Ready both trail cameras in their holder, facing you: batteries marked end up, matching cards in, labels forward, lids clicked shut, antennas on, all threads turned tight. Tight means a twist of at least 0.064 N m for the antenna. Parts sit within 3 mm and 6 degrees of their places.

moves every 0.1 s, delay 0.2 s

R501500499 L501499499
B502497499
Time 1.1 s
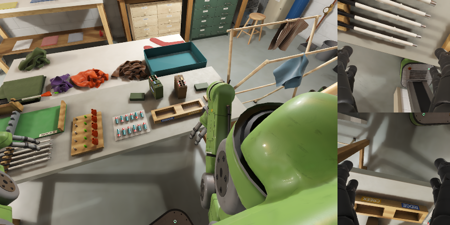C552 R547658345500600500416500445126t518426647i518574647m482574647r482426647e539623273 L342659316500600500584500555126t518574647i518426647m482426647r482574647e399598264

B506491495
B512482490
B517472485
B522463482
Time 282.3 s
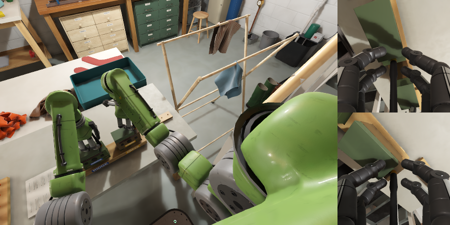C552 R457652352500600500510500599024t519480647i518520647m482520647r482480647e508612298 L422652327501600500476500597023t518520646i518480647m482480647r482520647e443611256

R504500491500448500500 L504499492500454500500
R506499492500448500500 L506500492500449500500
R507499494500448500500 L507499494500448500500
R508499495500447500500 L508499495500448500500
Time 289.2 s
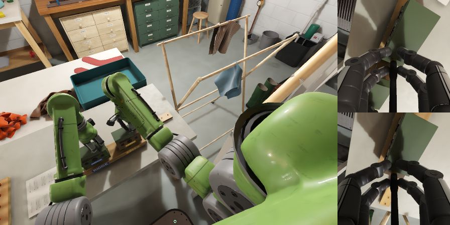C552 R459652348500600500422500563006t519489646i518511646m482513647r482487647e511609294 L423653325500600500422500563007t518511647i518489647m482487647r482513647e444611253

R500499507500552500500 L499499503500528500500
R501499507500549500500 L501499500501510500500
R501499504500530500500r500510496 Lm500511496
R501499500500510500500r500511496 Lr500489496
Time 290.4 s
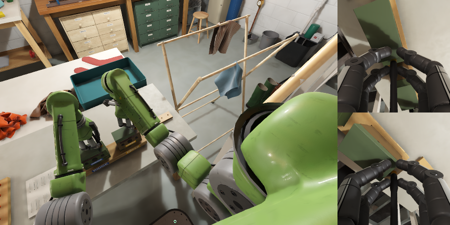C552 R457652353500600500518500598006t519489646i518511646m482512647r482487647e507614299 L422652327500600500477500597007t518511647i518489647m482488647r482513647e443611255

Rm500499496r500501496 Lt500508500i500492500m500501496r500499496
R501499499i500506500m500500497r500499497 Lm500500497r500500497
Rt500498500m500501498r500499498 Lm500500498r500500498
Rm500502499r500498499 Lm500499499r500501500
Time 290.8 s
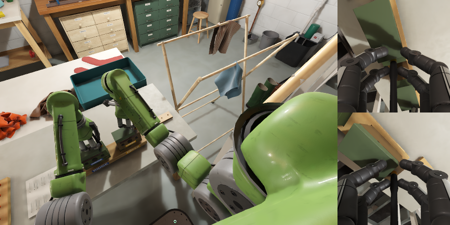C552 R457652353500600500518500598021t519481646i518518646m482514645r482486645e508614299 L422653327500600500477500597021t518519647i518482647m482486645r482514645e443612255

Rm500503500r500497500 Lm500498500r500502501
Rm500504502r500496502 Lm500497501r500503501
R500499499500497500500m500504503r500496503 Lm500496503r500504502
R500499496500478500500 Lm500496503r500504502
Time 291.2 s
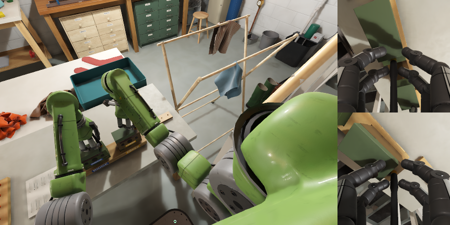C552 R457652353500600500518500598024t519480646i518520647m482516644r482484644e507614299 L422652327500600500477500597023t518520647i518480647m482485644r482515644e443611256

R501500492500458500500m500502501 L500500498500496500500
R502499490500449500500 L501499495500479500500r500502501
R503499490500448500500 L503499492500460500500
R504499491500448500500 L505499492500451500500
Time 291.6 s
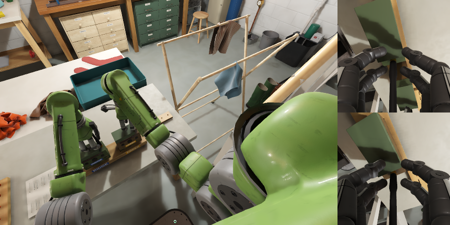C552 R458652351500600500475500597024t519480646i518520647m482519646r482480647e508613297 L422653327500600500470500595023t518520647i518480647m482480647r482519646e443611255

R506499493500448500500 L506499493500448500500
R508499495500448500500 L507499495500448500500
R509500496500447500500 L509500496500448500500
R508500498500447500500 L509500498500448500500
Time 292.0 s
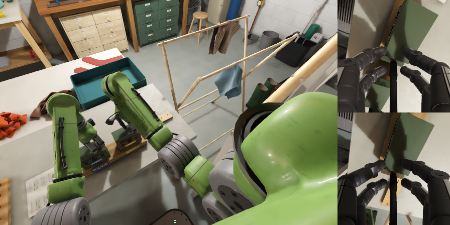C552 R459652348500600500414500550024t519480646i518520647m482520646r482480647e511610294 L424652324500600500413500550023t518520647i518480647m482480647r482520647e444608252

R508499499500448500500e506488496 L509499499500448499500e501495500
R509499501501449500500 L508499501500448499500
R509500502501448500500e504495500 L508499502500448500500e501496502
R508500504500448499500 L508500503500448500500
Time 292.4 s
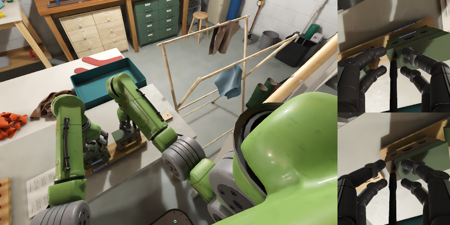C552 R463653347499600500404499473024t519480646i518520647m482520646r482480647e514607292 L427653324500600500404500473023t518520647i518480647m482480647r482520647e446606250

R506499505500448499500e499501505 L506499505500448500500
R504498506500448500500e499503505 L504499506500448500500e500494505
R503499507500448500500e499501505 L503499507501448500500e500493506
R502499507501448500500e498500504 L502499507501448500500e499492507
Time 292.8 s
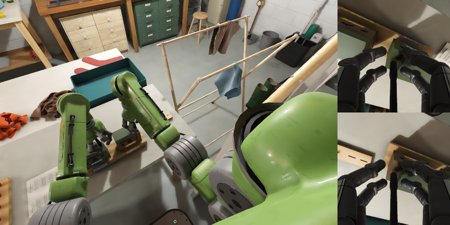C552 R466653350500600500452500412024t519480646i518520647m482520646r482480647e515605292 L430653326500600500452500412023t518520647i518480647m482480647r482520647e447602251

R500499507501447500500 L501499507500447500500
R499500506500447500500 L499499507500448500500e498496509
R497498507500448500500 L497499506501448500500
R495499506501448500500e495495506 L495500505501447500500e497499507
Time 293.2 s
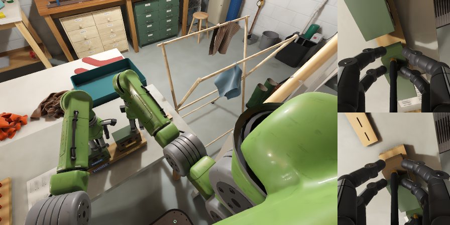C552 R466654353500600500530500404024t519480646i518520647m482520646r482480647e515606294 L431654330500600499529499404023t518520647i518480647m482480647r482520647e447599254

R494499504501448500500e494500506 L493499505501448500500e496500507
R493499503501448500500 L493499503500448500500e496502506
R492498502500448500500e497496503 L492498501500448500500e496499505
R492499500500448500500e494497504 L492499499500448500500e496499503
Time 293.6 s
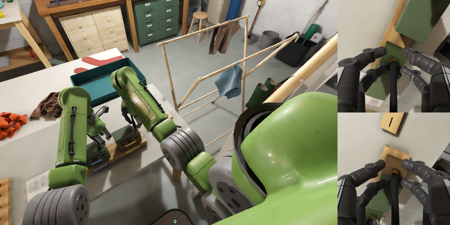C552 R464652356500600500589500455024t519480646i518520647m482520646r482480647e513602296 L428653333500600500589500454023t518520647i518480647m482480647r482520647e446598257

R492499498500448500500e495497503 L492499498501448500500e496500501
R493499496500448500500e496499501 L493499496501448500500e497502499
R494499494500451500500 L494499494500451500500
R497499496501470501500 L496499496500470500500
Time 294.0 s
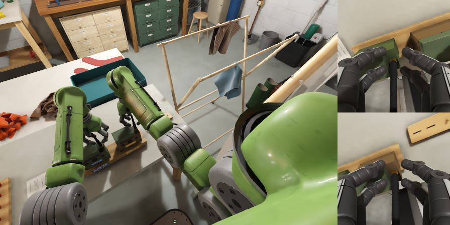C552 R460653356500600500595500532024t519480646i518520647m482520646r482480647e510600298 L425653333500600500595500531023t518520647i518480647m482480647r482520647e444598258

R499498498501489501500 L499499498500489501500
hold
hold
R502500499499501500500t500502500i500497500m500498500r500503500 Lt500497500i500503500m500504500r500497500
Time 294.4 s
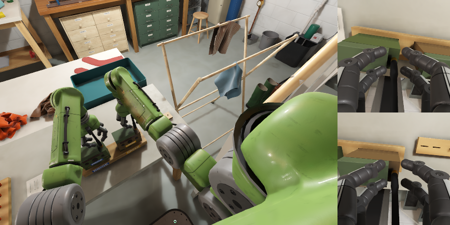C552 R459652355500600501576500565024t519480646i518520647m482520646r482480647e510599297 L423653332500600500576500564023t518520647i518480647m482480647r482520647e444597257

R502500499t500504500i500495500m500496500r500505500 L501499500500501499500t500494500i500505500m500506500r500495500
Rt500504500 Li500505500r500495500
Rt500504500i500495500m500496500r500505500 Lt500494500i500505500m500506500r500495500
Rt500504500i500496500m500496500r500504500 Lt500498499i500502499m500503499r500498499
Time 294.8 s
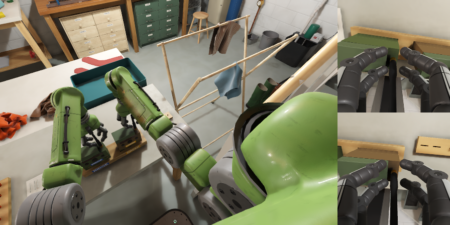C552 R459653355500600500577501564018t519482646i518517647m482518646r482483647e510599297 L424653332500600500577500564017t518516647i518483647m482484647r482517647e444597257

Rt500504500m500496500 L501500498t500496498i500506497m500507497r500494497
Rt500501500i500498499m500499500r500502499 Lt500496498i500507497m500509496r500493497
Rt500503498i500494497m500494497r500507497 Lt500495498i500507497m500509496r500492497
Rt500503498i500493497m500493497r500508496 Lt500497499i500505499m500509497r500493498
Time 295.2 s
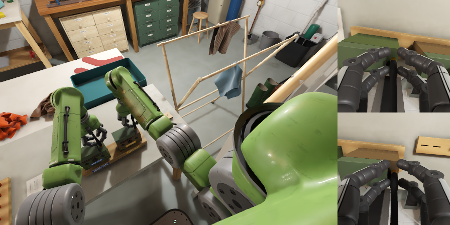C552 R459653355500600500577501564009t519487646i518512647m482514647r482486647e510599298 L424653332500600500577500564007t518511646i518488645m482487646r482513646e444597257

Rt500504498i500493498m500492497r500509497
Rr500509497 Li500501500
Rt500502500
hold
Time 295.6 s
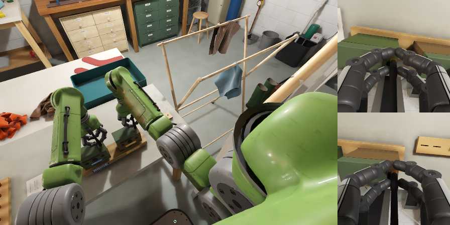C552 R459653355500600500577501564000t519490644i518506644m482513646r482488646e510599297 L424653332500600500577500564000t518508644i518494644m482487646r482513646e444597257

R502499499500504500500 L501499500500503500500
R504499501500522499500 L504499501500522500500
R507499502500542499500 L507499502500542500500
R509499502500550500500 L508499502501550500500
R509499501500552500500 L509499501501552500500
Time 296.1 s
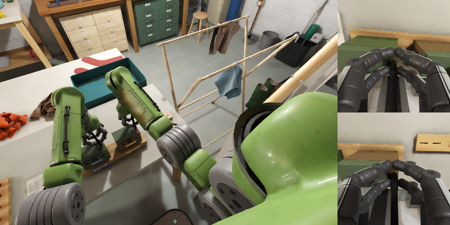C552 R460653356500600500585500552000t519491645i518505644m482513646r482488646e510600298 L424653332501600500585500552000t518508644i518493644m482487646r482513646e444597258

R509499499500552500500e500504502 L509499498500553500500e503513502
R509499497500552500500 L509500496500552501500
R508499495500552500500 L508499495500552500500
R507499494500552499500 L507500494500552500500
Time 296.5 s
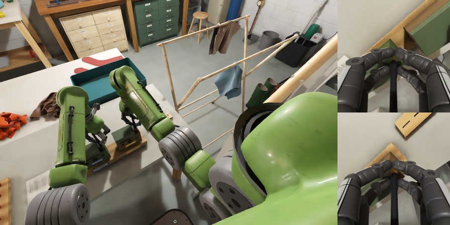C552 R463652356500600499597500477000t519491645i518505644m482513646r482488646e512603298 L428652333500600500597500476000t518508644i518493644m482487647r482513646e445601258

R506499492500552499500 L506500493500552500500
R505499491500552500500 L505499491500552500500
R503499491500552500500 L503500490500552500500
R502499491500552499500 L502500490500552500500
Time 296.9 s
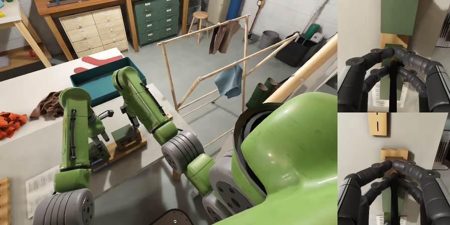C552 R466652354500600500551500414000t519491645i518505644m482513646r482488646e514607296 L431652331500600500551500414000t518508644i518493644m482487647r482513646e446605256

R500500491500552500500e500503497 L500500491499552500500e500504499
R498500491500552500500e500498496 L498500491499552500500
R497499491499552500500e499498498 L496500491500552500500e499504499
R495499492499552500500e498498500 L495500492500552500500e498504497
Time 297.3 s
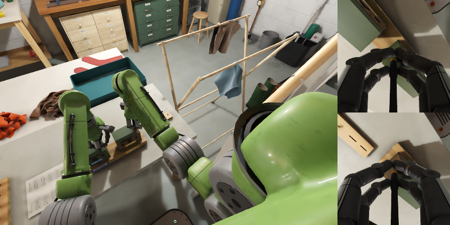C552 R467652351500600500474500403000t519491645i518505644m482514646r482488646e515612294 L431652327500600500474500403000t518508644i518493644m482487647r482513646e447609254

R493500494500553500500e498497501 L494500494500552500500e498501498
R493499495500553500500e496500501 L492500495500553500500e497498499
R492499496500553500500e495502502 L492500496500553500500e498497500
R492500498500552500500 L492500498500552501500
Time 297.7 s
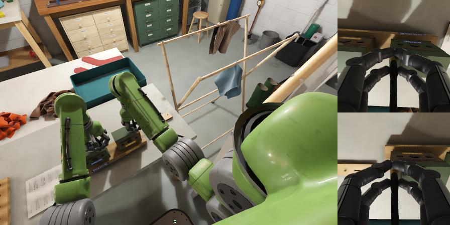C552 R464652348500600500413500451000t519491645i518505644m482514646r482488646e514611293 L429652324500600500413500451000t518508644i518493644m482487646r482513646e446611252

R492499500500552500500e493501505 L492499500500552501500e498503502
R492499502500552500500e496497503 L492500501500552500500e496501506
R493500503500552500500e497496503 L493500503500552500500e496500507
R494499505500553500500 L494499504500552501500
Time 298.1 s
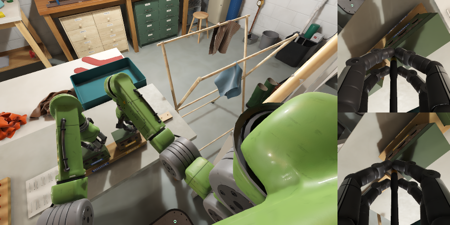C552 R461652347500600500404500528000t519491645i518505644m482514646r482488646e511612294 L425653324500600500404500528000t518508644i518493644m482487646r482513646e445611252

R495499506500553500500e495502506 L495499506500551501500e496501508
R497500507501552500500e497499504 L496500506500547500500e497500508
R499500507501552500500 L499500503500529500500
R501499507500548500500
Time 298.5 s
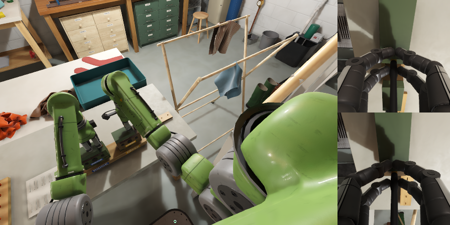C552 R458652350500600499454501589000t519491645i518505644m482513646r482488646e509611296 L422653326500600500453500588000t518508644i518493644m482487646r482513646e443612255

R502499504500530500500
hold
hold
hold
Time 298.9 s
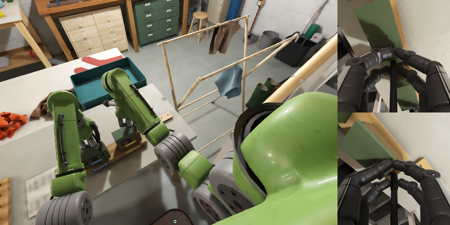C552 R458652353500600499517501599000t519491645i518505644m482513646r482488646e508612299 L422653327500600500476500597000t518508644i518493644m482487646r482513646e443611256

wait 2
Rt500499500i500500499m500494498r500507497 Lt500501500i500499500m500507497r500494498
Rt500495501i500506501m500499499r500501499 Lt500505501i500494501m500501498r500499499
Rt500491501i500512502m500505500r500495500 Lt500510502i500489503m500495500r500505501
Rt500490502i500514503m500506501r500493501 Lt500511502i500488503m500493501r500506501
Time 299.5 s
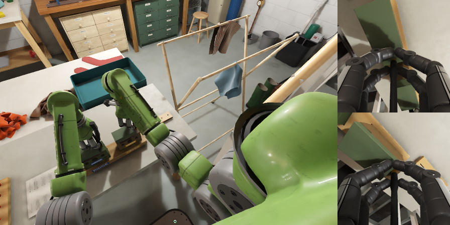C552 R458652353500600500518500598000t519490645i518506644m482513646r482488646e508612298 L422653327500600500476500597000t518509645i518493644m482487646r482513646e443611256

Rm500507501r500493500 Li500491502m500493501r500507501
Rm500504501 Lr500504500
Rt500499500r500498500 Lt500501500m500498500
hold
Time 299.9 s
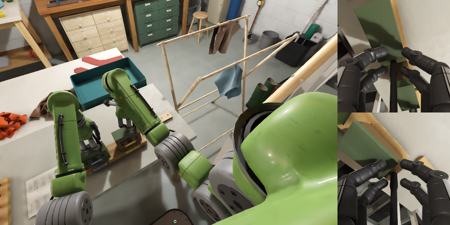C552 R458652353500600500518500598022t519480647i518519647m482519647r482481647e508612298 L422653327500600500476500597022t518520647i518481647m482481647r482519647e443612256

hold
L501499499
R500499497500488500500
R500499494500467500500 L500499499
R501500491500452500500e502500494 L501499497500489500500
R502499490500447501500 L502499494501468500500
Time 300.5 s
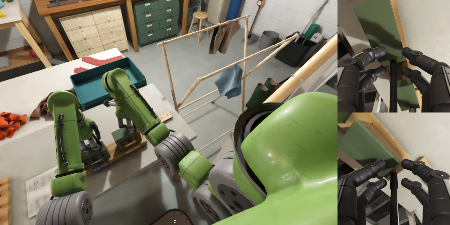C552 R458652352500600500510500599024t519480647i518520647m482520647r482480647e508612298 L422653327500600500476500597024t518520647i518480647m482480647r482520647e443612256

R504499491500447501500 L504499492501453500500
R506499492500447500500 L506499492500448500500
R507499493500447500500 L507499493500447500500
R508499496500446500500 L508499495500446500500
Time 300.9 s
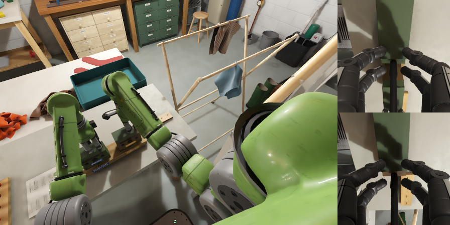C552 R459653349500600500438500579024t519480647i518520647m482520647r482480647e510611295 L423653325500600500438500579024t518520647i518480647m482480647r482520647e444610253

R508499498500447500500 L509499497500447499500
R509499499500447500500e506488496 L509499499500447499500e501495499
R509499500500447500500 L508499501500447500500
R508499502500447500500e503495500 L508499503500447500500e501496502
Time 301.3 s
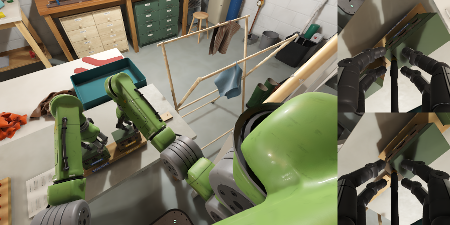C552 R462652347500600500400500509024t519480647i518520647m482520647r482480647e513608293 L426653324500600500400500509024t518520647i518480647m482480647r482520647e445606250

R506500502500459500500 L506500502500459500500
R503499501500480500500 L503499501500480500500
hold
hold
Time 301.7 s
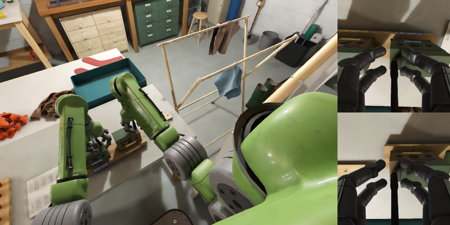C552 R465653348499600499420499440024t519480647i518520647m482520647r482480647e515606292 L429654325500600500420500440024t518520647i518480647m482480647r482520647e446605251

hold
R502500501501479499500 L502500500500478500500
R505500504501457499500e500502503 L504500503500456500500
R505499506500449500500e499506504 L504500505500450500500
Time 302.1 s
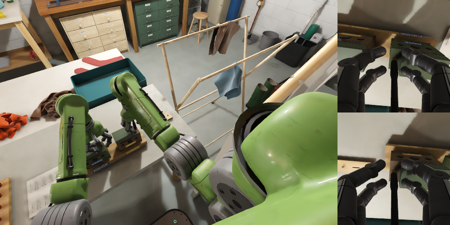C552 R465653349500600499426500433024t519480647i518520647m482520647r482480647e515606292 L430654325500600500426500433024t518520647i518480647m482480647r482520647e447605251

R504499507500448500500e499504504 L503500507500449500500e500494506
R501499507500449500500e499502503 L502499507501449500500e499496508
R499500507500448500500e498502504 L500500507501448500500e499494507
R498499506500448500500e498502504 L498499507501448500500e498496508
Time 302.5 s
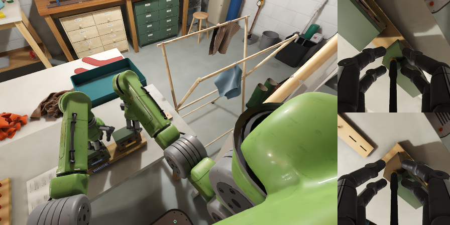C552 R467653352500600500494500400024t519480647i518520647m482520647r482480647e515606293 L431654328500600500494500400024t518520647i518480647m482480647r482520647e447601253

R497498506500449500500e498501505 L497499505500449499500e497497508
R495499506500449499500 L495499505500449499500e496498508
R494499505500448500500e495493505 L494499505500449500500e496497507
R493499502500449500500e498500503 L493499503500449500500e497500505
